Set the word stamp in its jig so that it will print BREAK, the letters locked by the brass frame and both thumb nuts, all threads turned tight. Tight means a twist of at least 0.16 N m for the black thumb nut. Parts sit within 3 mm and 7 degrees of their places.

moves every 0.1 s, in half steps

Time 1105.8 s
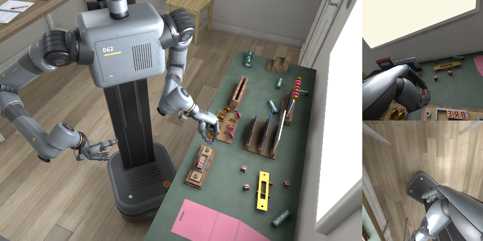C548 R431715408581540544454589503096t517487622i529606623m506607625r482607621e334665440 L531712423515594470401512490003t516468623i525441625m506455563r486458556e495694521

hold
hold
hold
hold
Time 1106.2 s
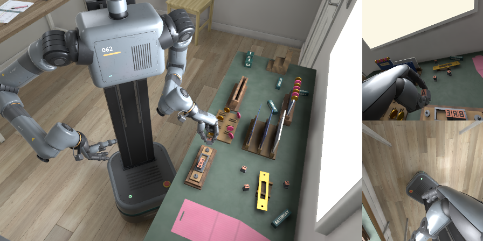C548 R430715408581540543455589503096t517487622i529606623m506607625r482607621e333664441 L530712422515594470401512491003t516468623i525441625m506455563r486458556e495694520

hold
L506498509500496500500
L513496520502494500500
L516498525502492500500
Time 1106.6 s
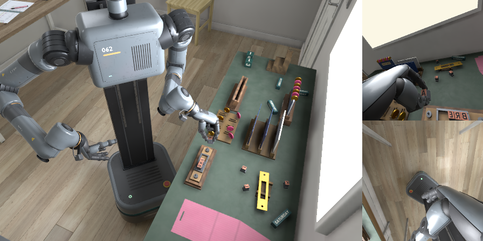C548 R430715408581540543455589503096t517487622i529606623m506607625r482607621e333664441 L532711424515594471401512488003t516468623i525441625m506455563r486458556e495693521

L514502525500492500500
L507502515
hold
hold
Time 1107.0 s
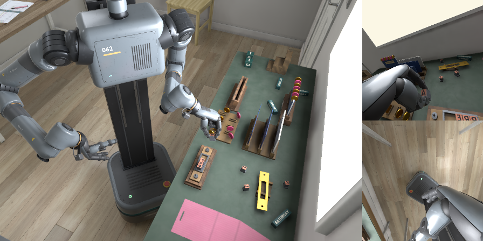C548 R430715408581540543455589503096t517487622i529606623m506607625r482607621e333664441 L534712427516594471402512485003t516468623i525441625m506455563r486458556e494692524

B500500499
B500500489
B500500471
R498500500 B500500453
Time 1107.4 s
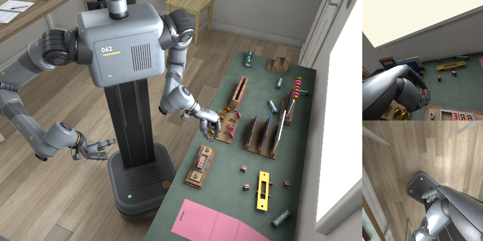C548 R428715408582540540455589505096t517487622i529606623m506607625r482607621e332665445 L532712424515594471401512488003t516468623i525441625m506455563r486458556e495692522

L498500498 B500500447
B500500453
B500500469
L502500502 B500500488
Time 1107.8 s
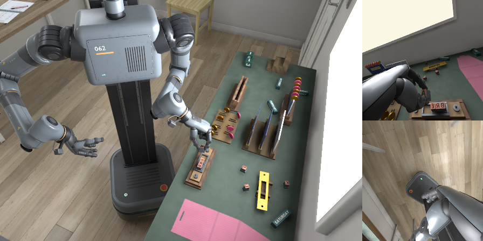C548 R417715411587540528456589511096t517487622i529606623m506607625r482607621e327664460 L522712412511594469401513502003t516468623i525441625m506455563r486458556e500692514

L504500501
hold
R502500500
hold
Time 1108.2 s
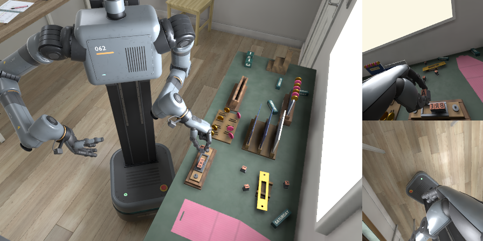C548 R417715411587540529456589511096t517487622i529606623m506607625r482607621e327664460 L522712412511594469401512502003t516468623i525441625m506455563r486458556e500692514

hold
L500500498
L492498492500504500500e510504491
L484496483500506500500e517508484
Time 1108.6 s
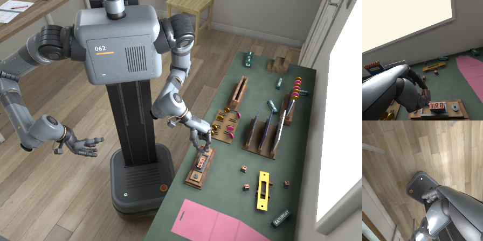C548 R417715411587540529456589511096t517487622i529606623m506607625r482607621e327665460 L522712411511594469401512503003t516468623i525441625m506455563r486458556e501693513

L481498480500508500500e512508483
L481502480498508500500e505506487
L489504488e503502493
hold
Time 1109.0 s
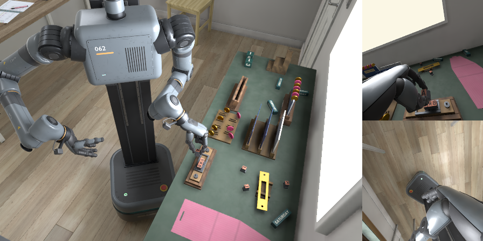C548 R417715411587540529456589511096t517487622i529606623m506607625r482607621e327665460 L518712407509594468401513508003t516468623i525441625m506455563r486458556e502694510

hold
hold
B500500505
B500500519
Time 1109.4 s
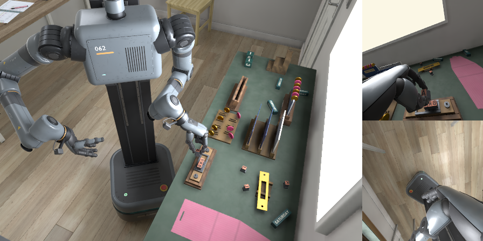C548 R418715411587540529456589511096t517487622i529606623m506607625r482607621e327665460 L519712408510594468401512507003t516468623i525441625m506455563r486458556e502694510

B500500538
L502500502 B500500551
R504500499 B500500552
B500500541
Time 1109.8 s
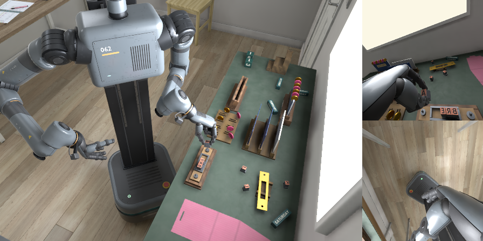C548 R429715408582540542455589504096t517487622i529606623m506607625r482607621e332665445 L529712420514594469401512493003t516468623i525441625m506455563r486458556e498694519

B500500522
hold
R496500501 L496498499
hold
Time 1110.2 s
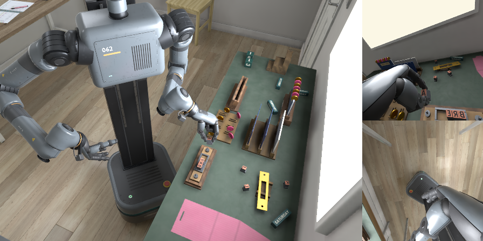C548 R431715408581540543455589503096t517487622i529606623m506607625r482607621e334665440 L530712422515594470401512490003t516468623i525441625m506455563r486458556e497694521

hold
hold
L502500500
hold
hold
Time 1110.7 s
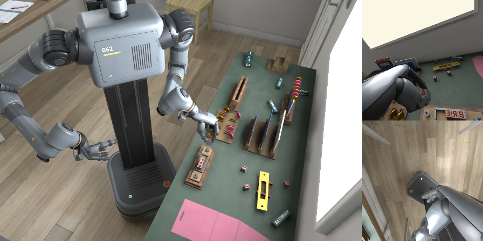C548 R430715408581540543455589503096t517487622i529606623m506607625r482607621e333665441 L530712422515594470401512490003t516468623i525441625m506455563r486458556e497694520

L507498511502496500500
L513496520502494502500
L516500523500494502500
L516504523500492498500
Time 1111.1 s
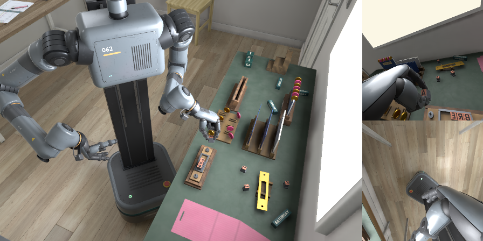C548 R431715408581540543455589503096t517487622i529606623m506607625r482607621e333665441 L532711425515594471402512487003t516468623i525441625m506455563r486458556e496693522

L510502516
hold
L500500500
hold
